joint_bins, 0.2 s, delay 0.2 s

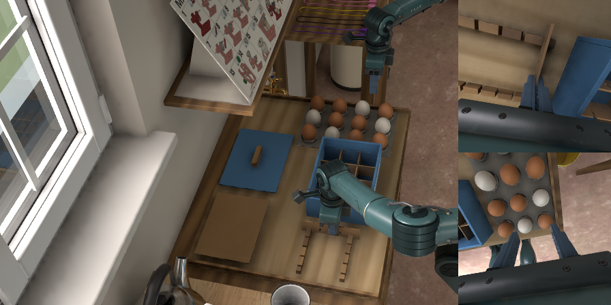R joints 121 74 -114 116 -80 91 -129, 384 -341 171, 0 0 -100, -18 -98 0, 53. L joints 97 18 -114 82 -80 70 -130, 505 72 38, 0 0 -100, -19 -98 0, 2. Torso joints 397. Base. Camera 513 1111 1428, 15 -68 -72, -99 -10 -11

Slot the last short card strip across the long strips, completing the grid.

128 128 128 128 128 128 128 124 139 130 135 131 135 140 127 0 128 128 128 128
